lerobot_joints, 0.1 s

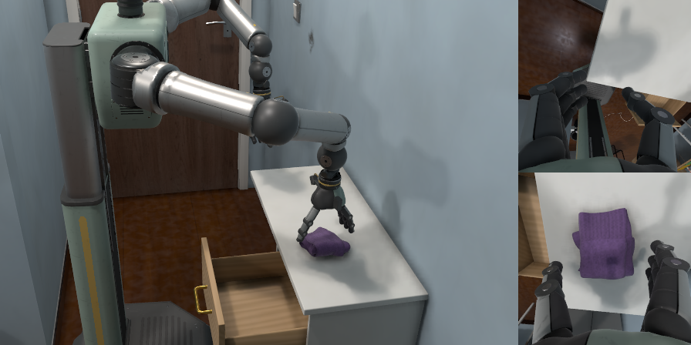R joints 87 37 -110 88 -68 -2 122, 552 -231 882, 0 0 -100, 94 33 0, 126, tips 0 -76 145, 23 74 147, 0 74 146, -23 74 147. L joints 100 55 -121 122 -56 -5 -98, 442 216 941, 7 -19 -98, 33 -92 21, 52, tips 0 36 145, 23 -34 146, 0 -34 147, -23 -34 147. Torso joints 815. Base. Camera 193 -1502 1805, 12 86 -50, 99 -12 3
{"right_j1.pos": 86.6, "right_j2.pos": 36.5, "right_j3.pos": -110.1, "right_j4.pos": 87.5, "right_j5.pos": -67.6, "right_j6.pos": -1.9, "right_j7.pos": 121.9, "right_grip.pos": 100, "right_thumb_x.pos": 0.0, "right_thumb_y.pos": -75.9, "right_thumb_z.pos": 145.1, "right_index_x.pos": 23.0, "right_index_y.pos": 73.6, "right_index_z.pos": 146.5, "right_middle_x.pos": 0.0, "right_middle_y.pos": 73.9, "right_middle_z.pos": 146.4, "right_ring_x.pos": -23.0, "right_ring_y.pos": 73.9, "right_ring_z.pos": 146.6, "left_j1.pos": 100.3, "left_j2.pos": 54.9, "left_j3.pos": -120.5, "left_j4.pos": 121.7, "left_j5.pos": -56.0, "left_j6.pos": -4.9, "left_j7.pos": -97.6, "left_grip.pos": 42, "left_thumb_x.pos": 0.0, "left_thumb_y.pos": 35.9, "left_thumb_z.pos": 144.8, "left_index_x.pos": 23.0, "left_index_y.pos": -34.4, "left_index_z.pos": 146.5, "left_middle_x.pos": 0.0, "left_middle_y.pos": -34.2, "left_middle_z.pos": 146.8, "left_ring_x.pos": -23.0, "left_ring_y.pos": -34.4, "left_ring_z.pos": 146.5, "t1.pos": 815.2, "forward.pos": 0.0, "left.pos": 0.0, "turn_left.pos": 0.0}

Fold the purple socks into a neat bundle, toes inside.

{"right_j1.pos": 84.0, "right_j2.pos": 35.1, "right_j3.pos": -111.0, "right_j4.pos": 84.7, "right_j5.pos": -65.0, "right_j6.pos": -2.8, "right_j7.pos": 120.7, "right_grip.pos": 100, "right_thumb_x.pos": 0.0, "right_thumb_y.pos": -75.7, "right_thumb_z.pos": 145.1, "right_index_x.pos": 23.0, "right_index_y.pos": 73.7, "right_index_z.pos": 147.1, "right_middle_x.pos": 0.0, "right_middle_y.pos": 74.4, "right_middle_z.pos": 146.7, "right_ring_x.pos": -23.0, "right_ring_y.pos": 74.2, "right_ring_z.pos": 147.0, "left_j1.pos": 100.3, "left_j2.pos": 54.9, "left_j3.pos": -120.5, "left_j4.pos": 121.7, "left_j5.pos": -56.0, "left_j6.pos": -4.9, "left_j7.pos": -97.6, "left_grip.pos": 42, "left_thumb_x.pos": 0.0, "left_thumb_y.pos": 36.8, "left_thumb_z.pos": 145.2, "left_index_x.pos": 23.0, "left_index_y.pos": -34.6, "left_index_z.pos": 146.9, "left_middle_x.pos": 0.0, "left_middle_y.pos": -34.3, "left_middle_z.pos": 146.1, "left_ring_x.pos": -23.0, "left_ring_y.pos": -34.6, "left_ring_z.pos": 146.3, "t1.pos": 814.8, "forward.pos": 0.1, "left.pos": -0.2, "turn_left.pos": 0.0}
